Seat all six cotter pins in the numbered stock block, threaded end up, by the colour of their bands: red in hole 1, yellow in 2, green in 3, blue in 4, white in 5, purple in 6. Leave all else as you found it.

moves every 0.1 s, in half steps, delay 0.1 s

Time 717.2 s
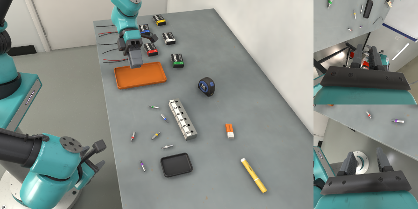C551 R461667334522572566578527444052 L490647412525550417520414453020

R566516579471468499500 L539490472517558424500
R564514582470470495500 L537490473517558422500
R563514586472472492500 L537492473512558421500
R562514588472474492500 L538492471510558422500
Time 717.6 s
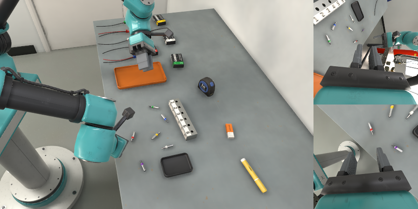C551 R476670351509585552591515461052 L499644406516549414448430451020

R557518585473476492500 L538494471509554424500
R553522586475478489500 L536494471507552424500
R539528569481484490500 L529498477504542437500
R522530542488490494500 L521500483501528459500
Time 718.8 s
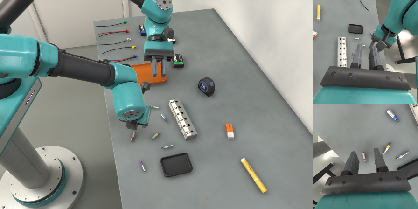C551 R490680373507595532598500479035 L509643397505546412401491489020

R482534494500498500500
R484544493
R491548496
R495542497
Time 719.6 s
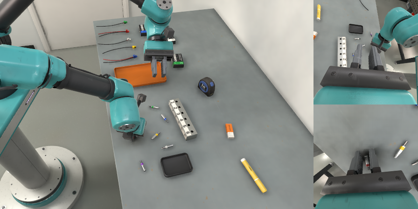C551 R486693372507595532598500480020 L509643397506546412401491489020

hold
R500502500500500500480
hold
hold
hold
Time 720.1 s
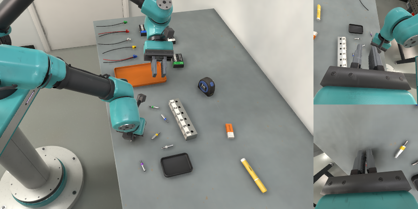C551 R486693372506595532598500480009 L509643397506546412401491489020

hold
R500490500 L502500500500502498500
R500470500 L503500497501504494500
R507452503500482492500 L505500497500506490500
R515444503500454482500 L507498494501510485500
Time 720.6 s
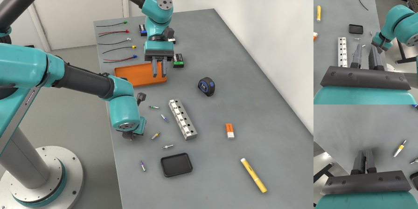C551 R486690372506595532598500480008 L509643397505546412401493491020

R519452504498432472500 L510500491500514482500
R524458507496420464500 L511502487499516478500
R526466506495416462500 L513504487500516475500
R528470506495412460500 L513504485500516473500
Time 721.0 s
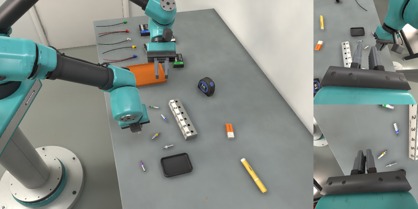C551 R490680373510593535594480526008 L511643395503545411400507500020

R526476506492414459500 L510508483499514478500
R527476508492414459500 L509510484499510486500
R528476508490414457500 L507512484500506492500
R528478506490416455500 L504512489
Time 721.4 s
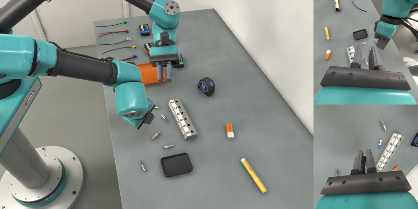C551 R497674374514591539548459578008 L514645392501545411403523511020

R526478506489416453500 L501506494
R526480506487416454500
R526482506485418454500
R526482506485418452500
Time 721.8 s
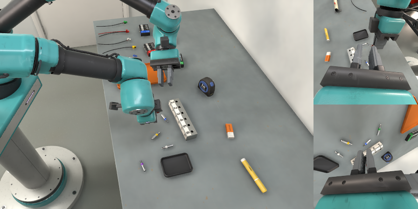C551 R503669376519589542477462590008 L514646390501545411404524512020

R526482506485418452500
R528482506484418450500
R526484506484422450500
R526484504482426451500
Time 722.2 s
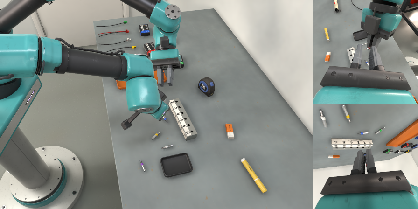C551 R509665377523586546420490559008 L514646390501545411404524511020

R519488504485440460500
R515492503489458472500
R509496502494474483500
hold
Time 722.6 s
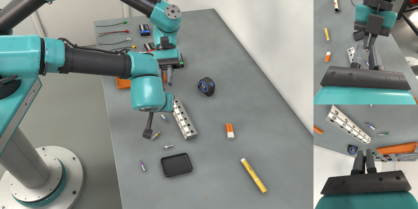C551 R513662378526584548404519519008 L514646390501545411404524511020

R500498500500498498500
hold
R500500500
L500502498
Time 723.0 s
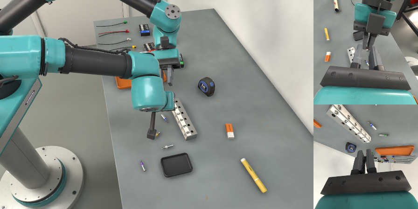C551 R514662378527583549404524511008 L514646390501545411404524512020

L496508493
L493516487
L492522481500498500500
L495526479
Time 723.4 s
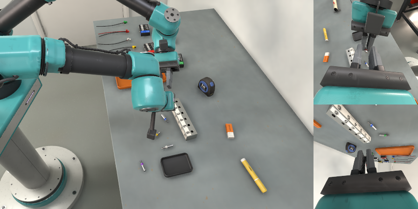C551 R514662378527583549404524511008 L513649388501545411404524511020

L501526477
L503524479
L503516485
L500508492
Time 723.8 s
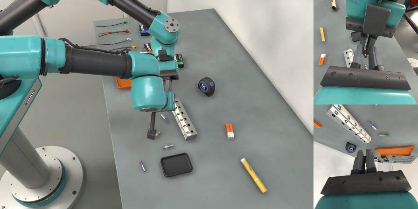C551 R514662378527583549404524511008 L513654384501545411404524511020

hold
hold
L500500500500500498480
hold
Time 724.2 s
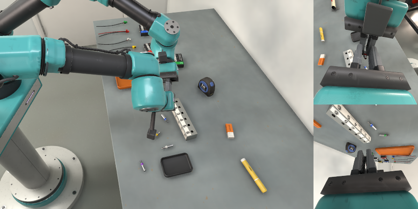C551 R514662378527583549404524511008 L513655383502545411404524511020

hold
hold
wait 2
R500500500500500500512
hold
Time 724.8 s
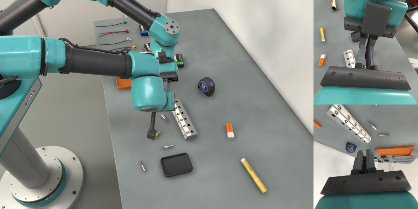C551 R514662378527583549404524511008 L513655383502545411404525511008

hold
hold
R499498496500500500512 L501496504
R494490485 L500486516502498501500
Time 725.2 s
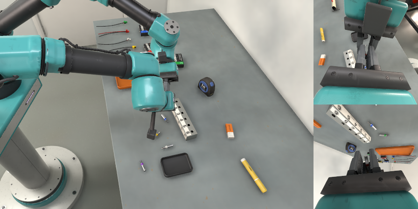C551 R514662378527583549404524511020 L513655383502545411404525511008

R489484470497504505500 L501478531508496506500
R481494461490520519500 L514484544524486513500
R476512458483534531500 L530502550538478522500
R473532465478544536500 L540518546547470524500
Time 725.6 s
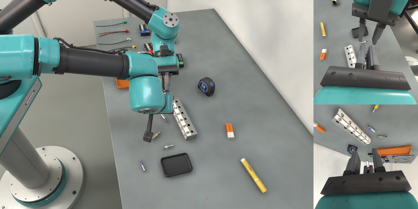C551 R511660372524586545403519517032 L514652389504552415402519508008

R474546475474550537500 L542534541549466524500
R474556484471552533500 L544544537550462521500
R478564487470552530500 L545556533547460518500
R481570490471546525500 L539566526542464513500
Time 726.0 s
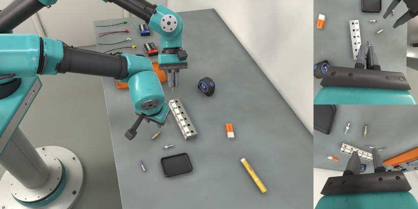C551 R505669366511597520413500549032 L523658399509580440401501487008

R484570493475538518500 L532576523533472509500
R489558496484524510500 L517568512519484504500
R495542497 L505552503
R500522498498502500500 L500528500
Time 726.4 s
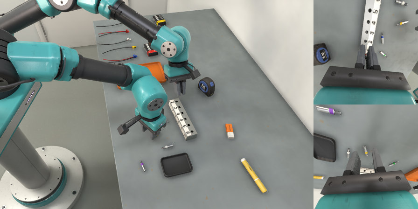C551 R502683364500600501430500571032 L530673404512592463405500468008

hold
L500500500
hold
R500502500500500500488 L500502500
R502510500500498500500 L496506501
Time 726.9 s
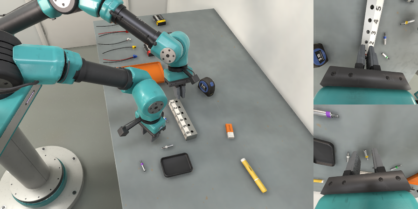C551 R502686364500600500431500572032 L530676404513592464406500467008

R503520497 L494512501
R503530497500498500500 L497514503
R501534498500498500500 L500516502
R502530500500498500500 L500514500
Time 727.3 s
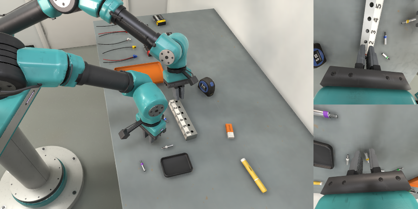C551 R502690364500600500430500571020 L529678404513592464405500467008

R502522500 L500512498
R500510500 L500514500
L500516500
L500516500
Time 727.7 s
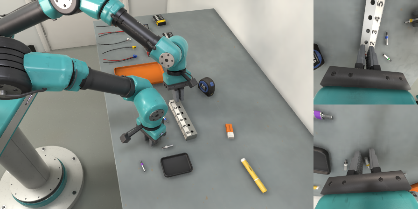C551 R502695364500600500429500571020 L529681404513592464406500467008

L500516500
L500514500
L500508500
L500504500
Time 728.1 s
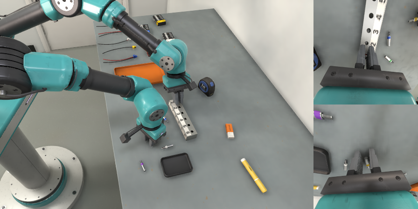C551 R502695364500600500429500571020 L529685404513592464406500467008

hold
hold
R500502500500500500480 L500500500500500500510
L500500500500500500508
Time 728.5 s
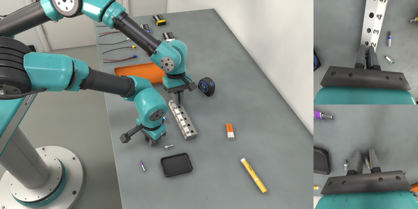C551 R502695364500600500429500571020 L529685404513592464406500467008

hold
hold
R500498498 L500496500
R500482498 L500482500
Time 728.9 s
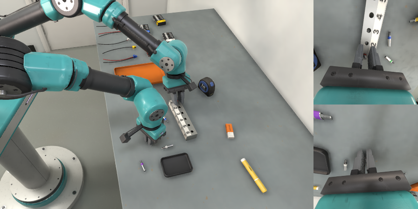C551 R502695364499600500429499571008 L529685404513592464406500467016

R502462501503496497500 L500462498498500500504
R506442509513486495500 L493438496491506498500
R512432518524476490500 L484420493485514495500
R518434525533468484500 L477414489476524493500
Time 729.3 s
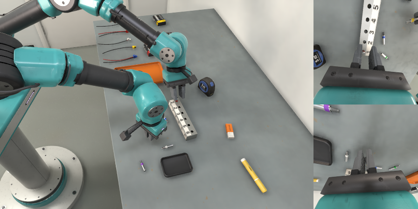C551 R503685365502600507424497565008 L528675403513590459404500470020

R521446528539462481500 L470422484467530491500
R521454528541460474500 L465428483462532486500
R521458528542462470500 L463432482458532485500
R521460528540464468500 L464438478457530483500
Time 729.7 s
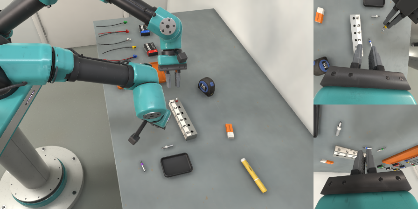C551 R507674371513592538409496540008 L521658400509576436400504491020

R523462528537464467500 L465444475456530479500
R520466526537466465500 L466456469458528479500
R518472523533472466500 L471474466463522482500
R514478517524480472500 L484498467474514487500
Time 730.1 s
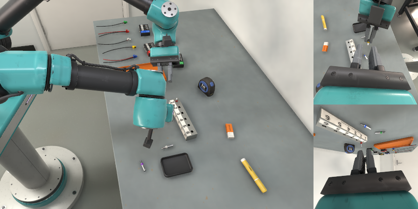C551 R512666377521573566402514517008 L513647393503552414402519509020

R509486510516488480500 L496514474488506494500
R503494505510494489500 L500514484
hold
hold
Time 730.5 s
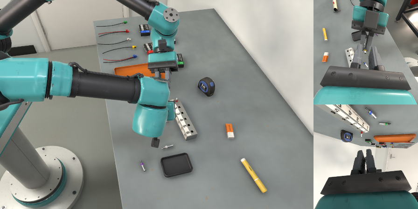C551 R514663380524562574404525511008 L512648389501545410403524511020

hold
L499506496498500499500
L500514490
L500522484
L501524477500502498500
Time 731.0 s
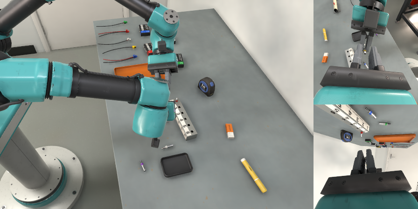C551 R514663379524562574404524511008 L512649388501544410404524510020

L503522479
L503516487
L501508494
hold
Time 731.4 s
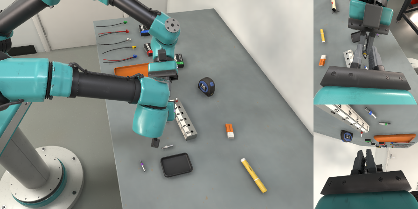C551 R514663379524562574404524511008 L513654384501543410404525511020

hold
L500500500500498500480
hold
hold
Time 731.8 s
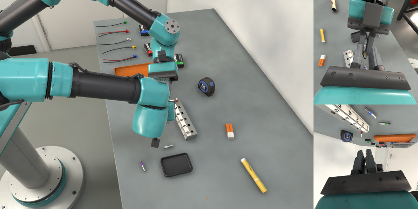C551 R514663379524562574404524511008 L513654384501543410404525511019

hold
L500500500
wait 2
R500500500500500500512
hold
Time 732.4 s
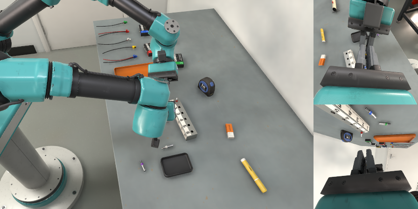C551 R514663379524562574404524511008 L513654384502543410404525510008

hold
hold
R500498490500500500512 L499494506
R496492474 L498484517
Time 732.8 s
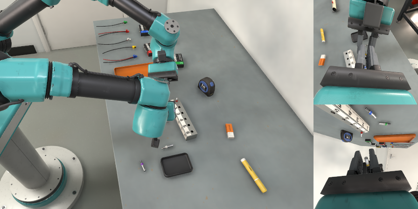C551 R514663379524562574404524511020 L513654384502543410404525510008

R484492467488494493500 L504480526508494506500
R471498472470486478500 L515486531518484516500
R461504484456480469500 L525500529528472524500
R458508495447474467500 L530514524535466527500
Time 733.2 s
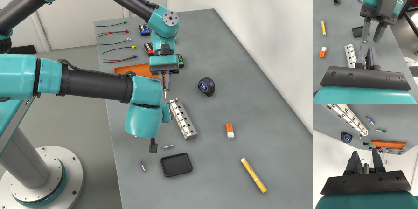C551 R509662373527570566406535500032 L515651390505552415401516504008

R456512504443470468500 L533522519537462526500
R457516510442468470500 L537528516536458524500
R460514511443468476500 L534530513532458521500
R462514515448468481500 L531532511528460516500
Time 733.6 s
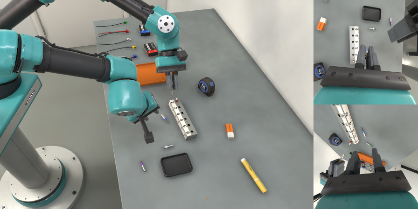C551 R501665373531584544418547467032 L521656394513572432402500481008

R467512516451468485500 L529532512527462512500
R465512516450468489500 L530536507527460512500
R463512517449468491500 L530544507525458511500
R464516514450466495500 L527554508522462507500
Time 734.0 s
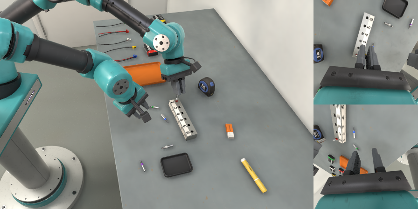C551 R492668376534593514439533428032 L529664396522587456414496450008

R465514516450466497500 L522562505518470506500
R470512513457472500500 L513558501511482504500
R478508511467478501500 L504548501
R489504505482488502500 L500528500502498500500
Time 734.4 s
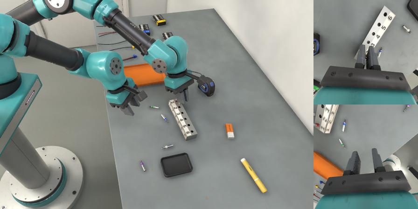C551 R485670379534593489458505409032 L532676398525592471425499434008

hold
R500500500
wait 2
L500502500
L502504501
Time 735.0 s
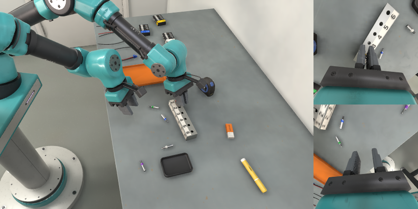C551 R484670380534593486461500408032 L532679397525592471425500434008

L500508502
L500510500
L500512500
L500516500
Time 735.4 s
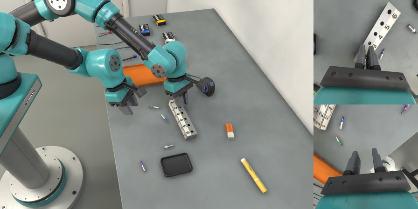C551 R484670380534593486461500408032 L532680398525592471425500434008

L500518500
L500518500
L500514500
L500510500
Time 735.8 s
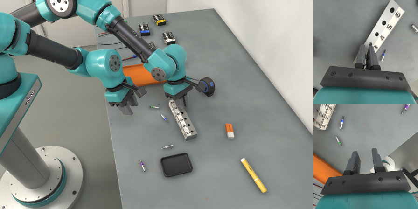C551 R484670380534593486461500408032 L532683398525592471425500434008

L500506500
hold
hold
L500500500500500500510
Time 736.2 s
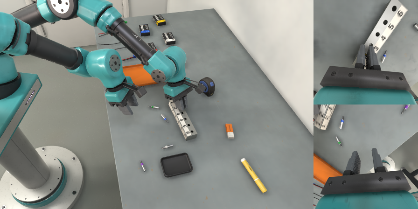C551 R484670380534593486461500408032 L532685398525592471425500434008

L500500500500500500508
hold
R505500505 L500486500
R512500509 L500468502500500500504
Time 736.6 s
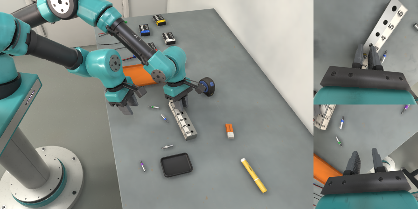C551 R484670380534593486461500408032 L532685398525592471425500434016

R521502518500498500500 L497446507495506497500
R530504524500496500500 L493428512488516494500
R540506532500496500500 L489422523481528490500
R550508538500496500500 L484430530474538486500
